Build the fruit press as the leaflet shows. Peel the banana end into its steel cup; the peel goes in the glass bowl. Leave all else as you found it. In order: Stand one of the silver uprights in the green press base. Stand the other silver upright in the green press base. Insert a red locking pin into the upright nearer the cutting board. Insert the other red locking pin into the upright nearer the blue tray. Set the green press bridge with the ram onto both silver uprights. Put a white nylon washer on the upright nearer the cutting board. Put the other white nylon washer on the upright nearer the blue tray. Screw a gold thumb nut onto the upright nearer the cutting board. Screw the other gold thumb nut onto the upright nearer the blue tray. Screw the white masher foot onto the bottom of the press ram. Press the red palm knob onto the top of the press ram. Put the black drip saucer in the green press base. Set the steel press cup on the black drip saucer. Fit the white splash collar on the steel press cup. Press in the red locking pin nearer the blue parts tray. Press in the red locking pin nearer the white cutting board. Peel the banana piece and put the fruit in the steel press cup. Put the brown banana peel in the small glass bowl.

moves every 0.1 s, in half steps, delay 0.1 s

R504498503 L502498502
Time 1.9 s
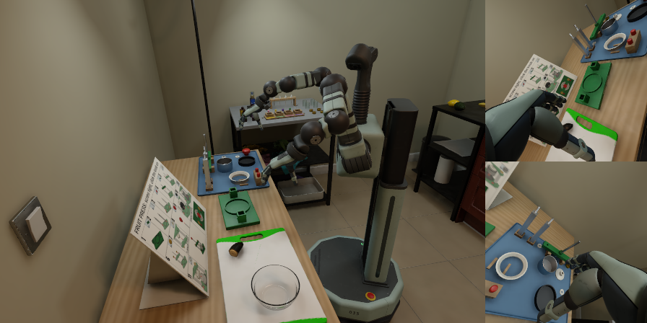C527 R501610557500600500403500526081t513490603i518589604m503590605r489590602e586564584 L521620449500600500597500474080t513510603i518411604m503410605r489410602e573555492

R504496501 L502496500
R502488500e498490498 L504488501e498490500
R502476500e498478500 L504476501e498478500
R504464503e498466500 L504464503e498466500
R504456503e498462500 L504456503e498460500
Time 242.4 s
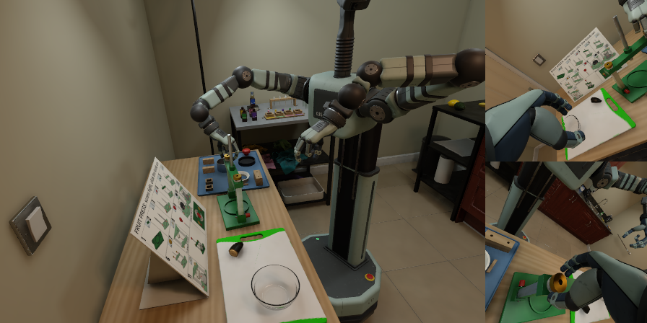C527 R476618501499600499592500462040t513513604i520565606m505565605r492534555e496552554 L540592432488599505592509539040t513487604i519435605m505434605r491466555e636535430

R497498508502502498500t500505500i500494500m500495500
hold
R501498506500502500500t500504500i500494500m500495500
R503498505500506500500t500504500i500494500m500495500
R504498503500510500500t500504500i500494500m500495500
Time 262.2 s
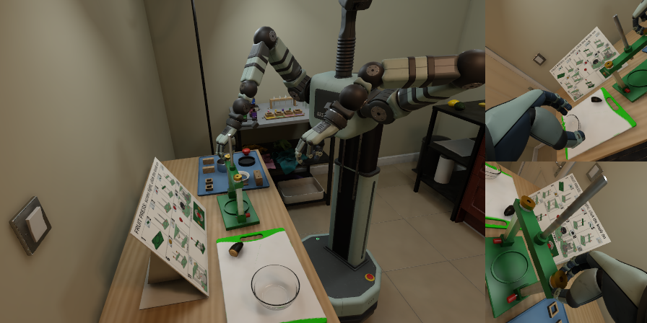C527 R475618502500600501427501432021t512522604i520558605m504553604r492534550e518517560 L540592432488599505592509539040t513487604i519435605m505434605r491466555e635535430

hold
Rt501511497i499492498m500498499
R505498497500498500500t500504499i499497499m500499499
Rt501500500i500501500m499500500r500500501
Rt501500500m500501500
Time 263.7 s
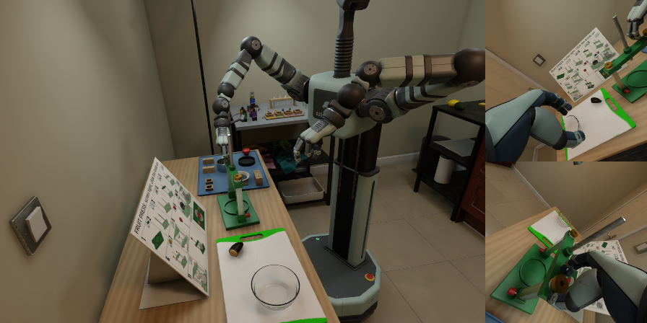C527 R476618500500600501520501402042t513512605i520566605m506567605r492534554e504529567 L539592432489599505592509539040t513487604i519435605m505434605r491466555e635535430

R504500503500392498500
R504498503500394498500
R501498504498398498500
R501498504500432498500
R501500504500472500500
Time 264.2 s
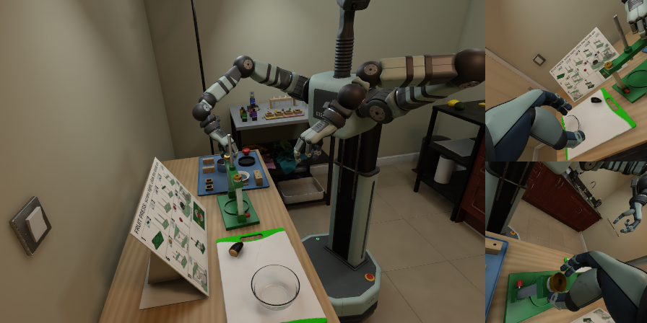C527 R476618500500600500590500457041t513513604i520566605m505566605r492534555e496547557 L540592432488599505592509539040t513487604i519435605m505434605r491466555e636535430

R503498505
hold
hold
hold
R499500506t500503500i500497500m500497500
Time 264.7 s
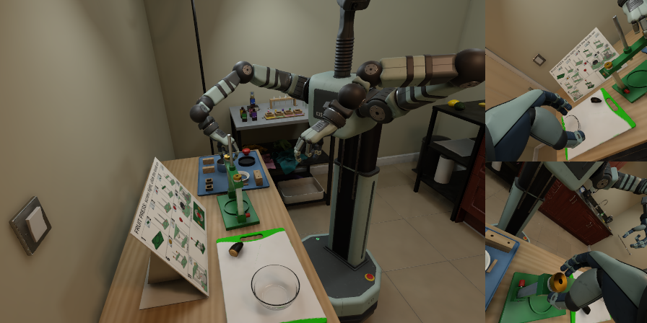C527 R476618500500600500593500462041t513513604i520566605m505566605r492534555e496548556 L540592432488599505592509539040t513487604i519435605m505434605r491466555e636535430

R499498508500502500500t500505500i500495500m500495500
hold
R501498506500504500500t500504500i500495500m500495500
R501498504500508500500t500504500i500495500m500495500
R502498502500518500500i500495500m500495500
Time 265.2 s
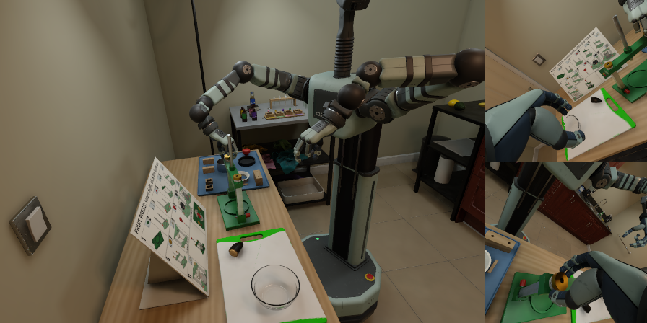C527 R475618501500600500592500460029t513518604i520560605m505560605r492534555e496547557 L540592432488599505592509539040t513487604i519435605m505434605r491466555e636535430

R502500502500550500500t500504500i500495500m500495500
R502500502500582500500t500501500i499499500m500499500
R503498505500598500500t501507499i499497499m500499499r500500499
R503498505500602502500t502513497i499495498m500497498r500500497e530434541
R502498502502602502500t502514496i499494498m500495498
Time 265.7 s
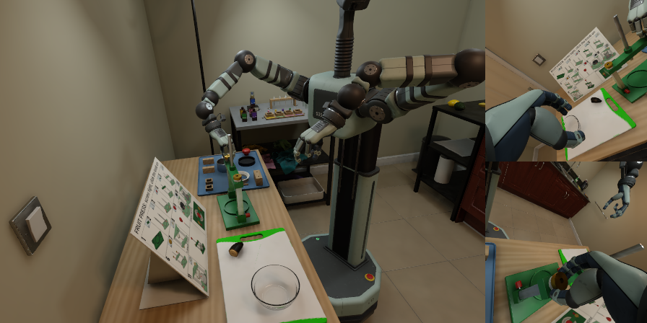C527 R476618501501600500553500415025t512520604i520557605m505557605r492534555e502532566 L540592432489599505592509539040t513487604i519435605m505434605r491466555e636535430

R500498502502602502500t503514496i499492498m500494498
R500498500500602502500r500500498
R502498500500600502500r500500498
R502498500502600502500t503512498m499495499r500500498
R500498500502602502500t504514497r500500498
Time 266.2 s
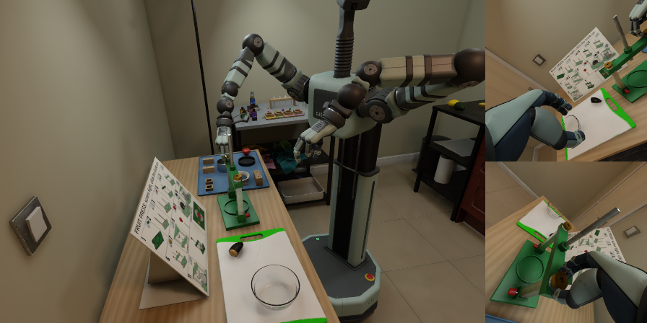C527 R475618502501600501465501406022t512521604i521557605m506555604r492534551e513520566 L540592432489599505592509539040t513487604i519435605m505434605r491466555e635535430

R500498500500604502500r500500498
R500498500500602502500r500501498
R500498500502602502500i498492498
R500496498502604502500
R502496498500604502500
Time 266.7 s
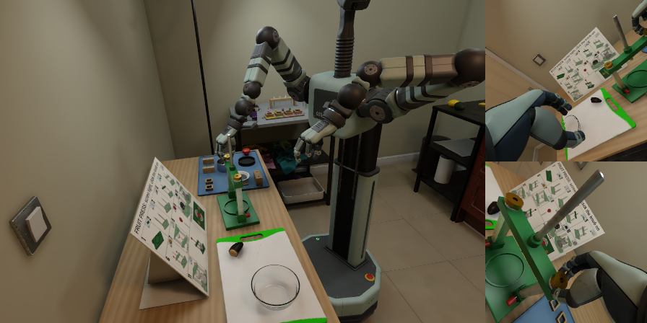C527 R475618502500600501402501479022t512521604i520557605m505555605r492535548e527518546 L540592432489599505592509539040t513487604i519435605m505434605r491466555e635535430

R502496498500596502500r500501499
R502498500500562502500
R502498500500526500500
hold
Rt503509498i499493499m501498499r500501499
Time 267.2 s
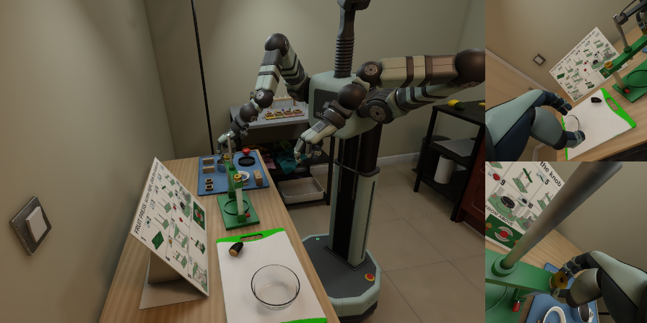C527 R475618502500600501403500525022t512521604i520557605m505555605r492536547e530523536 L540592432489599505592509539040t513487604i519435605m505434605r491466555e635535430

hold
Ri499493498
Rm500497499
R500496498
Rt502511497i499492498m500496498
Rt503513497i499491498m500495498
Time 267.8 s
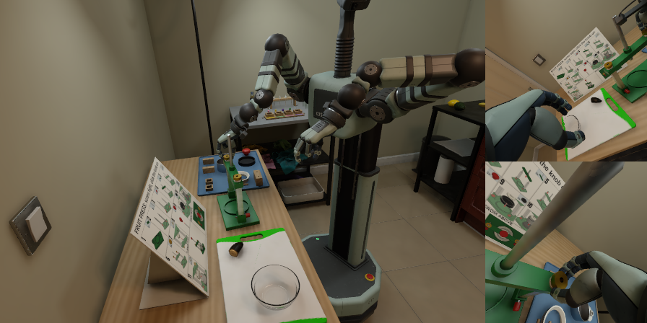C527 R475618501500600501403500525023t513521604i520558605m505556605r492537546e530523536 L540592432488599505592509539040t513487604i519435605m505434605r491466555e635535430

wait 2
Rt501507499i499495499m500497499
R502498502498498500500t500499500i499500500m500499500
Ri500501500m500501500
R502498502500496500500t500499500
R502496500500492500500i500501500m500501500
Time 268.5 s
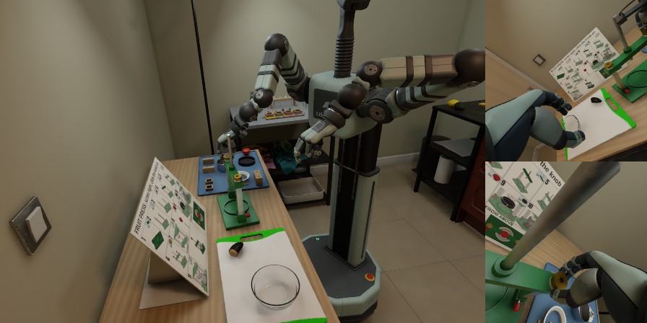C527 R475618501500600501403500523026t512520605i520559606m505557605r492537546e530523537 L540592432488599505592509539040t513487604i519435605m505434605r491466555e635535430

R504496503500482500500t501499500i500501500m500501500
R501498504500450500500t501495500i500505500m500505500
R501500504500418500500t501493499i500506499m500509499r500499504
R501500506498402500500t500494500i500505500r500497505
R501500506498398498500t500497500m500504500r500498506
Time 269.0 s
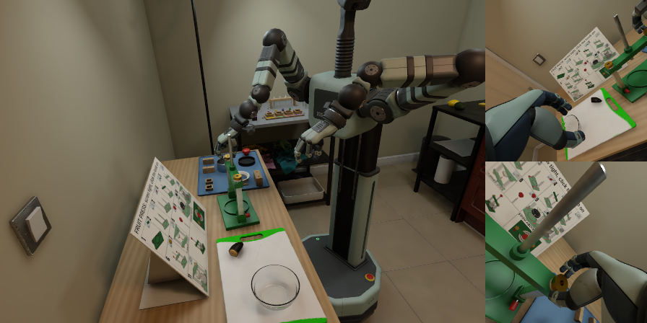C527 R476617501500600501404500472039t513514604i520565605m505566605r492535549e527517547 L540592432488599505592509539040t513487604i519435605m505434605r491466555e635535430

R501500504498400498500i500501500r500499505
R502500502498398500500r500500504
R502500500498396500500m500499500
R502500500498398500500
R502498502498398500500
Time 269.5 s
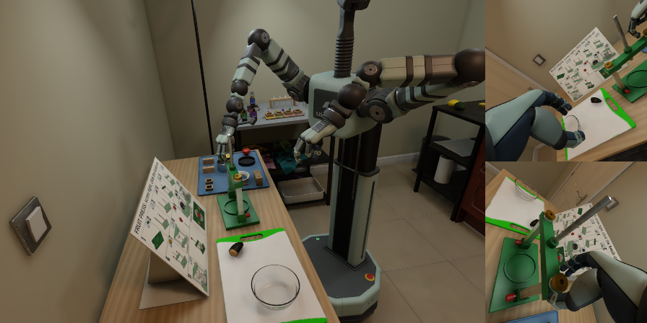C527 R476617501500600500462500407041t513513604i520566605m505566605r492534555e512520567 L540592432488599505592509539040t513487604i519435605m505434605r491466555e635535430

R502498502500396500500
R502498502500396500500
R502500500500396500500
R502500502498396500500
R504500503500398500500
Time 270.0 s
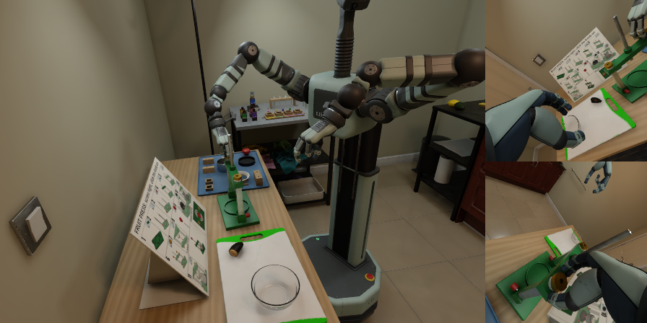C527 R475617501500600499559499419041t513513604i520566605m505566605r492534555e502533565 L540592432488599505592509539040t513487604i519435605m505434605r491466555e635535430

R504500503500398500500
R504498503500406500500
R501498504500440500500
hold
R503498505500496500500
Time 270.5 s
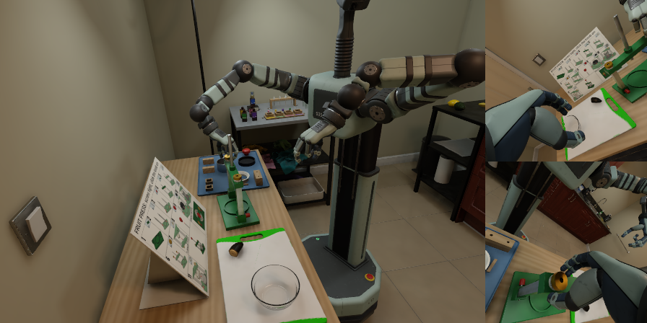C527 R475617501500600499592500462041t513513604i520566605m505566605r492534555e497547557 L540592432489599505592509539040t513487604i519435605m505434605r491466555e636535430

hold
hold
hold
hold
R502500502
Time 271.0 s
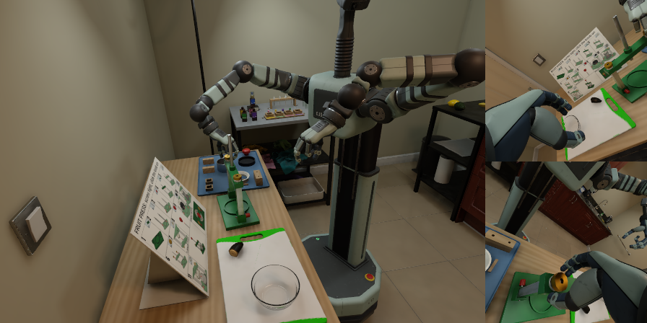C527 R475617501500600499593500462041t513513604i520566605m505566605r492534555e496547557 L540592432489599505592509539040t513487604i519435605m505434605r491466555e636535430

hold
R503500505
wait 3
R500500502502502498500t500504500i500496500m500497500
Rt500505500i500495500m500495500
Rt500505500i500495500
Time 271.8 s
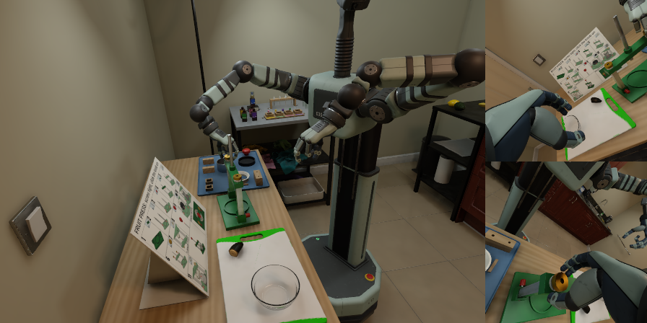C527 R475618501500600500592500461037t513514604i520564605m505564605r492534555e496548557 L540592432488599505592509539040t513487604i519435605m505434605r491466555e636535430

R502500502500504500500t500504500i500495500m500495500
R502500502500508500500t500504500i500495500m500495500
R502500502500518500500t500504500i500495500m500495500
R501498504500548502500t500504500i500499500m500495500
R501498504500582502500t500499500m500495500
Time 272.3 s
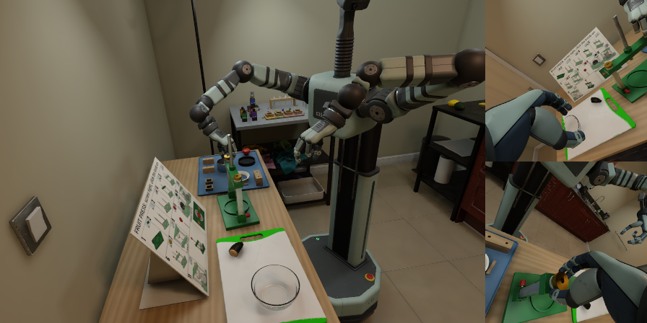C527 R475618501500600500584500446025t512519605i521558606m505556605r492534555e497543559 L540592432489599505592509539040t513487604i519435605m505434605r491466555e636535430

R503498505500598500500t501502500i499498500m500499500e528430543
R503498505500602500500t501507499i499495499m500498499
R501498504502602502500t502514497i499493499m500497498r500500497
R500498502502602502500t502514496i499494498m500495497
R500500500500600502500t503514496i499493498
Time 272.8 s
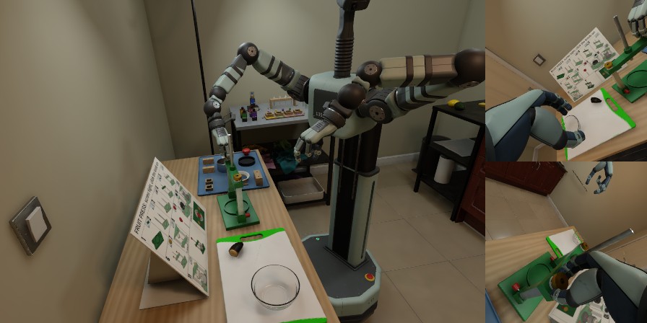C527 R475618502501600501519501402023t511521605i520557606m505556605r492534554e506526568 L540592432489599505592509539040t513487604i519435605m505434605r491466555e636535430

R500500500500602502500m500494498r500500498e537462494
R502498500502602502500t503514496r500500498
R502498502502602502500r500500498
R500498500500602502500r500500498
R500498500500598502500i499492498r500500498
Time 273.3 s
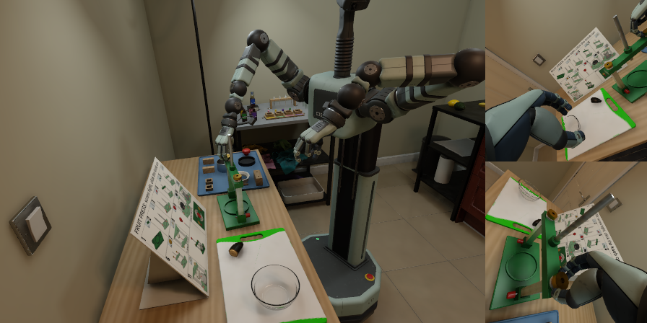C527 R475618502501600501434501425023t511521604i520557605m505556605r492534550e518518559 L540592432489599505592509539040t513487604i519435605m505434605r491466555e635535430

R500496500500576502500
R500496500500550502500t504514497r500501498
R500498500500538500500
R502498502500536500500
R502496500500534500500
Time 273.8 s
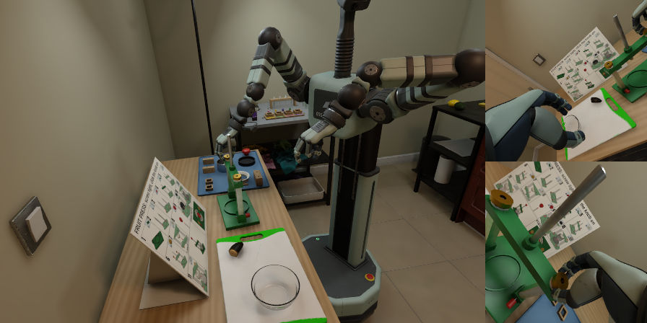C527 R475618502500600501404500471023t512521604i520557605m505556605r492535548e526518547 L540592432489599505592509539040t513487604i519435605m505434605r491466555e635535430

R502498500500538500500r500501499
R500498500500560500500
R500496500500578502500
R502496500500558502500
R502498500500526500500
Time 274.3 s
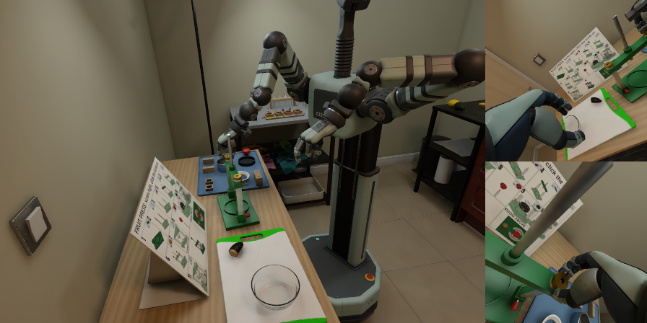C527 R475618501500600501403500523023t512521604i520557605m505556605r492536547e530523537 L540592432488599505592509539040t513487604i519435605m505434605r491466555e635535430

hold
hold
Rt503511498i499494499m500495498
R502498502500498500500t501504499i500498499m500498499
R500498502500496500500t500499500i500501500m500501500
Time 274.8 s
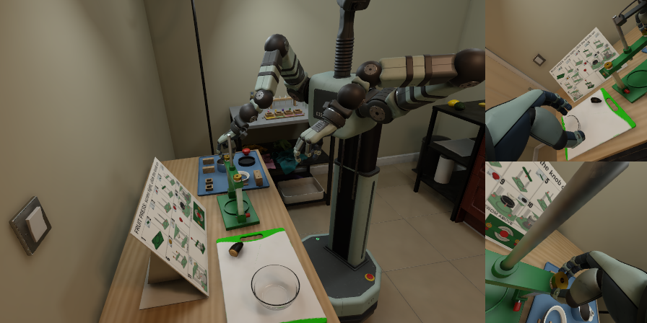C527 R475618501500600501403500525023t512521605i520557605m505556605r492536547e530523536 L540592432489599505592509539040t513487604i519435605m505434605r491466555e635535430

hold
R501496504498492500500t500499500i500501500m500501500
R501496504498482500500i500501500m500501500
R501498504500450500500t500497500i500503500m500503500
R499500504500418500500t500494500i500506500m500507500r500499502
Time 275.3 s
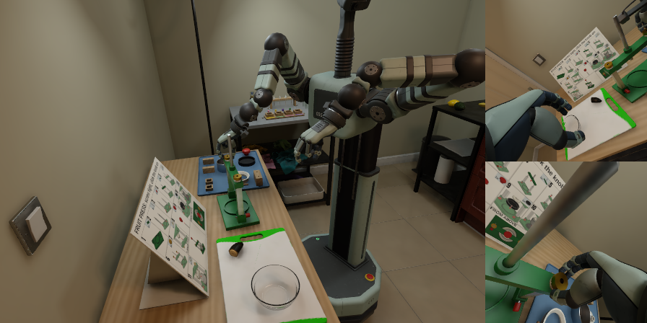C527 R475618501500600500401500514027t512519605i521559605m505558605r492536547e529521540 L540592432488599505592509539040t513487604i519435605m505434605r491466555e635535430

R501500506498402500500i500506500m500508500r500499504
R501500504498400498500t501496500m500505500r500500505
R502500502498398498500i499502500r500499505
R502500502498396500500r500499504
R502500502498396500500r500499503
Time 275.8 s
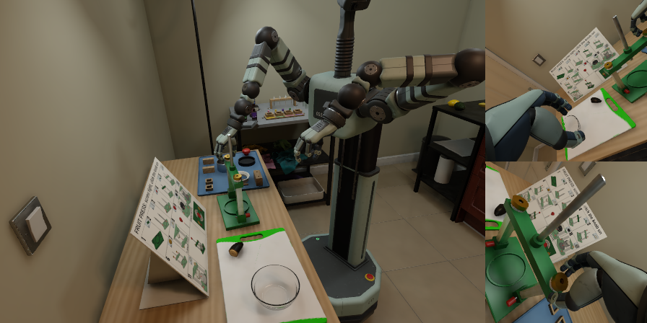C527 R475618501500600500432500426040t513513605i520566605m505565605r492534553e517518561 L540592432488599505592509539040t513487604i519435605m505434605r491466555e635535430

R502500502498398500500r500499502
R502498500498396500500
R502498500498396500500r500500501
R502498502500396500500
R502500502500396500500
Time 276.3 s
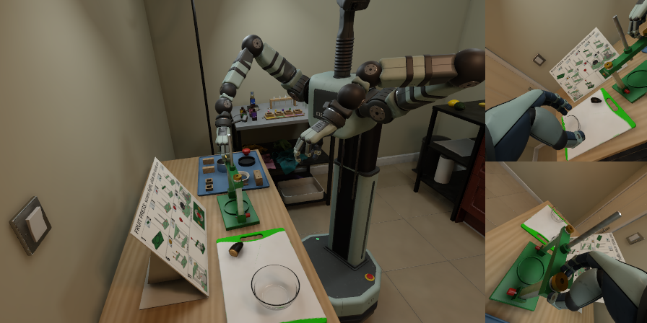C527 R475618501500600499508499400040t513513605i520566605m505565605r492534555e505527568 L540592432488599505592509539040t513487604i519435605m505434605r491466555e635535430

R502500502498396500500
R504500503498398500500
R504498503500398500500
R504498503500404500500
R501500504500440500500
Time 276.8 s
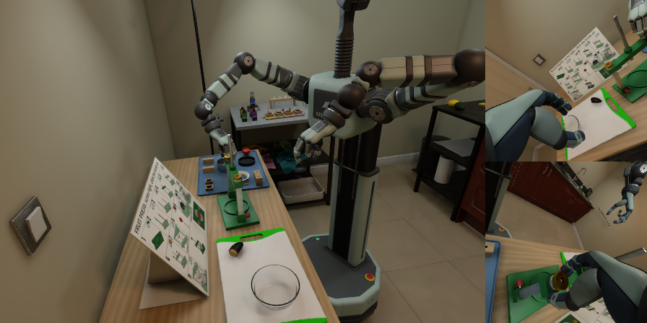C527 R475618501500600499585499447040t513513605i520566605m505565605r492534555e497545558 L540592432489599505592509539040t513487604i519435605m505434605r491466555e636535430

R501500504502478500500
hold
hold
hold
hold
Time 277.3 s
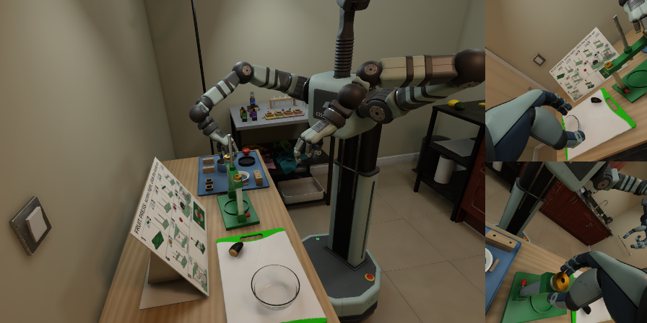C527 R475618501500600500593500463040t513513605i520566605m505565605r492534555e496548557 L540592432488599505592509539040t513487604i519435605m505434605r491466555e636535430

R502498500t500504500i500496500m500496500
R504498501500502500500t500505500i500495500m500495500
R504498501t500505500i500495500m500495500
R504498503500504500500t500505500i500495500m500495500
R502498502500508500500t500505500i500495500m500495500
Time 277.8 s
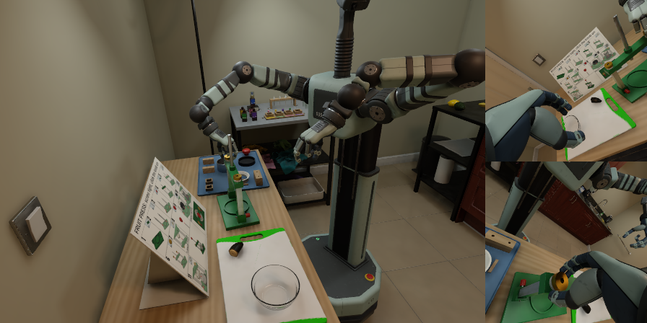C527 R476618501500600500592500461030t513518605i520560605m505560605r492534555e496547557 L540592432488599505592509539040t513487604i519435605m505434605r491466555e636535430

R501500504500518500500t500505500i500495500m500494500
R502500502500548500500t500499500m500494500
R504498503500582500500t501504499i500498499m500498499
R503498505500600500500t502510498i500496499m500498498r500500498e528428545
R501498504500602502500t502517496i499494498m500497498
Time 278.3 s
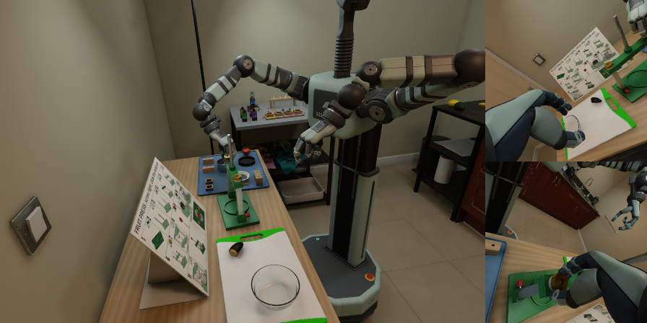C527 R476618501501600500568500426025t512518605i520557605m505555606r492534555e500536563 L539592432489599505592509539040t513487604i519435605m505434605r491466555e636535430

R499498504500602502500m500495498r500500497
R500498502500602502500t503515496i499492498m500493498
R502498500500602500500r500500498
R502498500500602500500r500500498
R502498500500602502500r500500498
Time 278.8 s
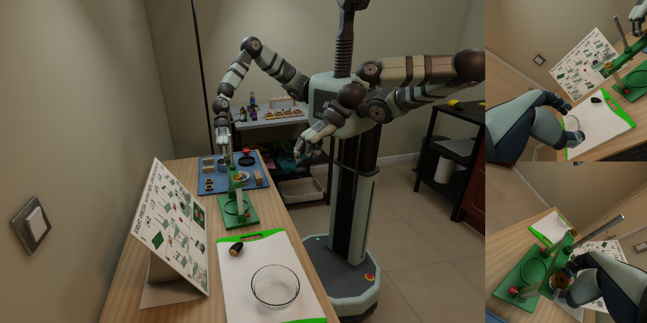C527 R475618501501600500483500402022t511521604i520556605m506555605r492534552e510522568 L540592432489599505592509539040t513487604i519435605m505434605r491466555e635535430

R502498500502602502500
R502498500502602500500t504515496r500500498
R500498498502602500500
R500498498500602502500
R500498498500604502500t504515496r500501498
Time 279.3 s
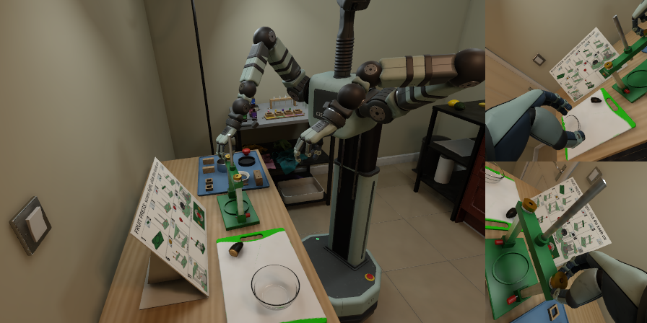C527 R475618502501600500412501453022t512521604i520556605m506555605r492534549e525517550 L540592432489599505592509539040t513487604i519435605m505434605r491466555e635535430

R500498498500604500500
R502496498500596500500
R504498499500562500500
R504498499500526500500t504515496i498492498r499501499
hold
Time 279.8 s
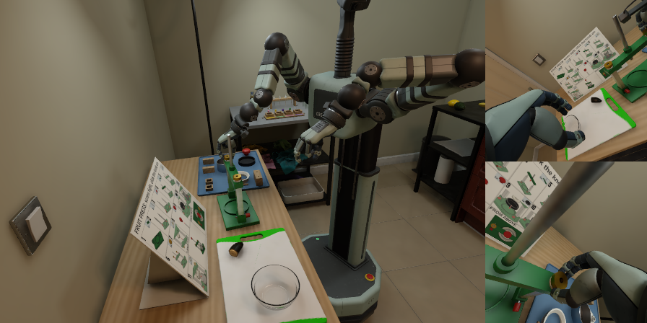C527 R475618502500600500403500525022t512521604i520557605m506555605r492535547e531523537 L540592432489599505592509539040t513487604i519435605m505434605r491466555e635535430

hold
R502498498t503511497i499493498m499495498
R502498498500498500500t501504499i500498499m500498499
R502498500500496500500t499500500i501500500m500501500
R502498500t500499500i500501500
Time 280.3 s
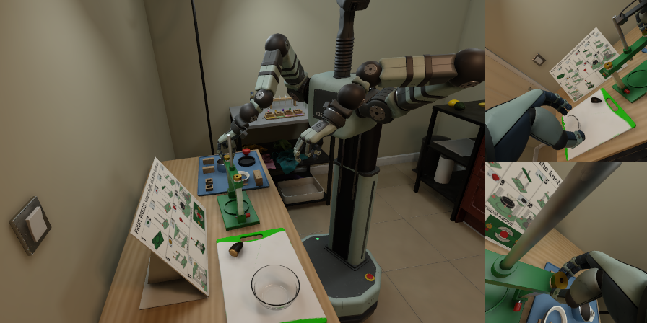C527 R475618502500600500403500524024t513520604i520558605m505556605r491536546e531523536 L540592432488599505592509539040t513487604i519435605m505434605r491466555e635535430

R500496498500492498500m500501500
R500498498500482498500t500499500i500501500
R500498500498450500500t500497500i500503500m500503500
R501500504498418500500t501493500i500506500m500508499r501499503
R501500506498402498500t501492500i500506500m500509499r501498505
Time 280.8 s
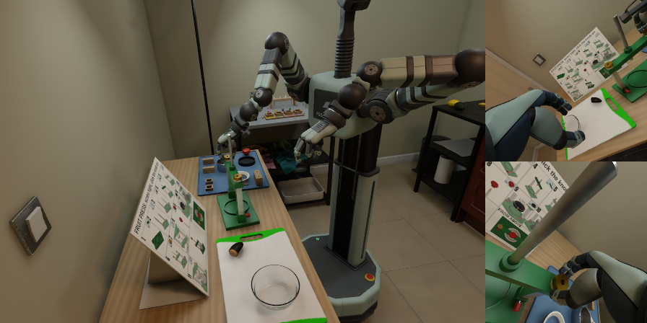C527 R475618500500600500400500499030t512517605i520560605m505559606r491536547e529519543 L540592432488599505592509539040t513487604i519435605m505434605r491466555e635535430

R501500504498400498500t500496500m500506500r501498506
R502500502498398500500t500499500m500502500r500499505
R502500502500398500500t500501500r500500504
R502500502500398500500m500499500
R502500500498396500500
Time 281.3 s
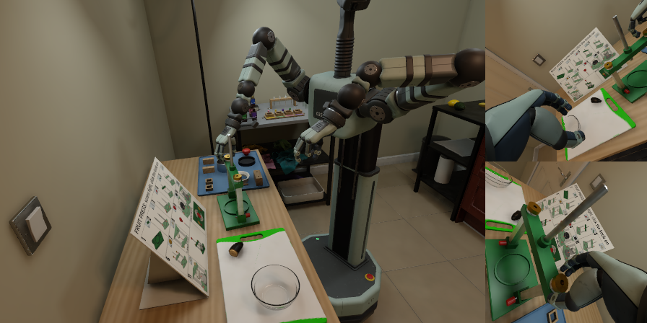C527 R475618501501600500446501416041t513513605i520565605m505566605r492534555e515519563 L540592432488599505592509539040t513487604i519435605m505434605r491466555e635535430

R502498500498396500500r500500501
R502498502498396500500
R502498502498396500500
R502500502498396500500
R502500502500396500500
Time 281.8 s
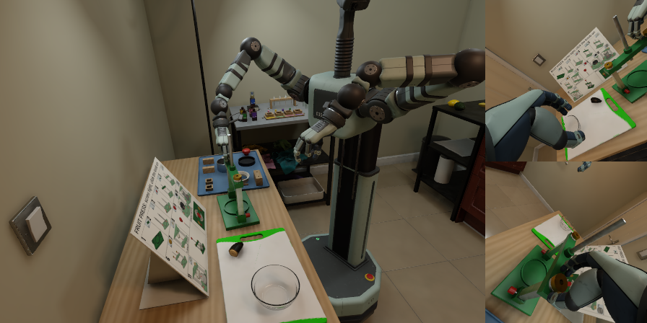C527 R475618501500600500527500404040t513513605i520565605m505566605r492534555e503530566 L540592432488599505592509539040t513487604i519435605m505434605r491466555e635535430

R504500501500398500500
R506498501500398500500
R503498505500406498500
R501498504500440498500
R501500504500476500500
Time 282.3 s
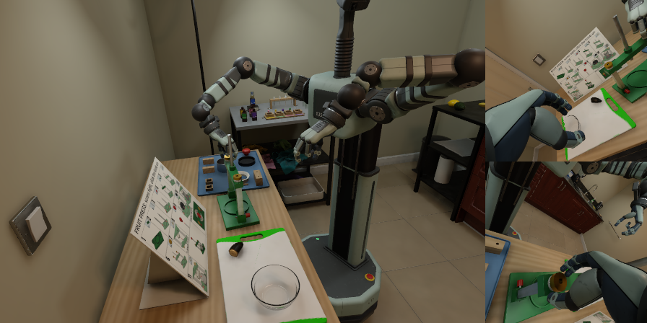C527 R475618500501600500592499461040t513513605i520565605m505566605r492534555e496548557 L540592432489599505592509539040t513487604i519435605m505434605r491466555e636535430

hold
hold
hold
hold
R499500504500502500500t500504500i500496500m500497500
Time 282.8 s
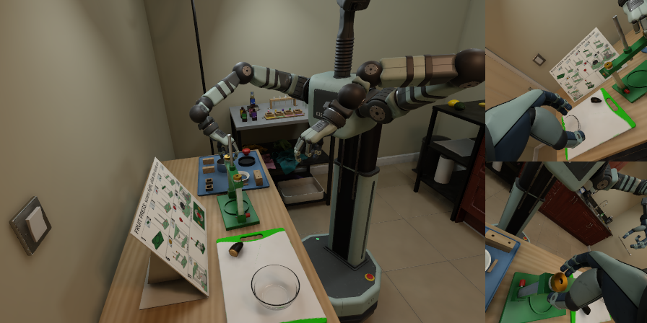C527 R476618501500600500593500463040t513513605i520565605m505566605r492534555e496548556 L540592432488599505592509539040t513487604i519435605m505434605r491466555e636535430

R499500506t500505500i500495500m500495500
R501500506500504500500t500505500i500495500
R503498505500504500500t500505500i500494500m500495500
R503498505500508500500t500504500i500494500m500495500
R502500502500518500500t500504500i500494500m500495500
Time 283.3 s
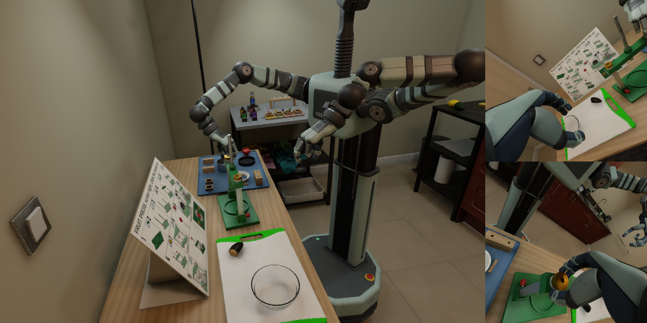C527 R475618501500600500592500460028t513519605i520559606m505560605r492534555e496547557 L540592432489599505592509539040t513487604i519435605m505434605r491466555e636535430

R502500502502548500500t500499500i500499500m500495500
R501500504502582500500t500503499i499498499m500499499
R501498504500600502500t501510498i499495499m500498499r500500498e528424543
R501498504500602502500t501512498i499494499
R502498502500600502500t502511498m500497499r500500497
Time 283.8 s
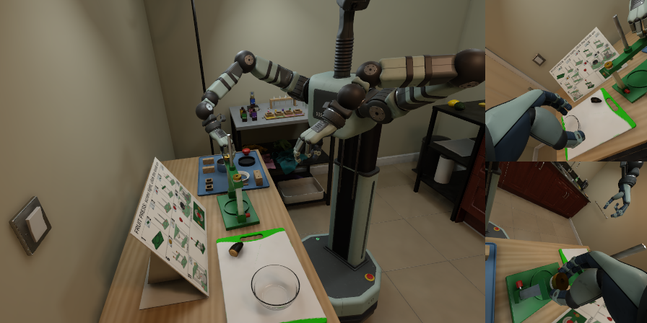C527 R475618501501600501545500411024t511520604i520557606m505557605r492534554e502532565 L540592432488599505592509539040t513487604i519435605m505434605r491466555e636535430

R502498502500602502500i499493498m500496499
R500498502500602502500t503512497m500495498r500500498
R500498502502604502500t503510498m500496499r500500498
R502498500502602502500t504512497r500500498
R502498500500602502500t504509498i499494498m500497499r500500498
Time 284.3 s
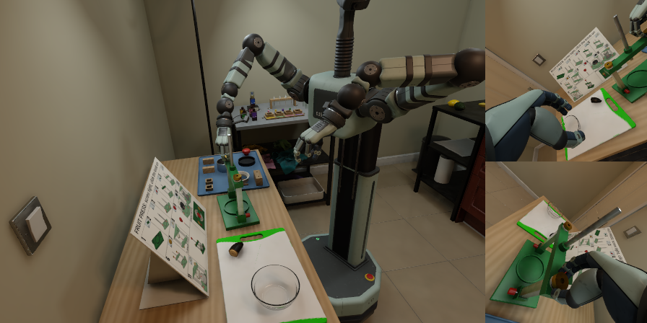C527 R475618502501600501465501406023t511520604i520556606m505557605r492534551e513520565 L540592432489599505592509539040t513487604i519435605m505434605r491466555e635535430

R502498500500602502500t504511497i499493498r500500498
R500498500500602502500t503512497m499495498r500500498
R500496500500602502500t503514496i498492498r500501498
R500496500500598502500
R500496500500576502500
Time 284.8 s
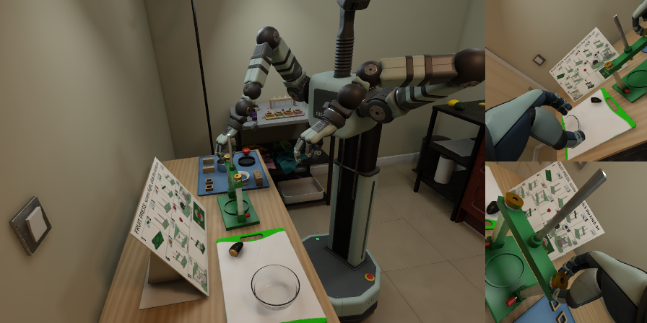C527 R475618502500600500405500470023t512521604i520557605m505556605r492534548e527518546 L540592432489599505592509539040t513487604i519435605m505434605r491466555e635535430

R500496500500554500500t503513497i499491498r500501499
R500498502500538500500
R500496500500534500500
R502496500500534500500t503511497i499493498m501497499
R502498500500532500500t503510498e493520483
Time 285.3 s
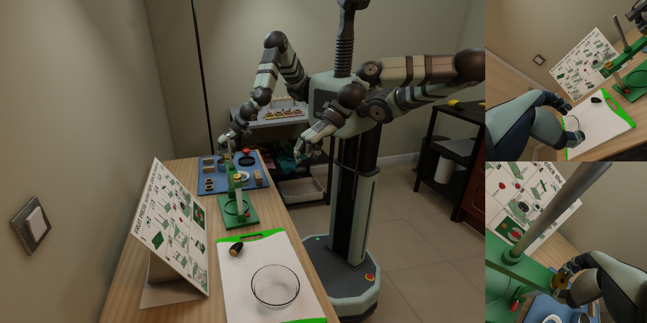C527 R475618502500600500401500513023t512521604i520556606m505556605r492536547e530522538 L540592432489599505592509539040t513487604i519435605m505434605r491466555e635535430

R502498500500520500500t504511498
Rt504513497i498492498m500495499
Rt505514496m499495498
hold
Rt504510498i499493499m500496499
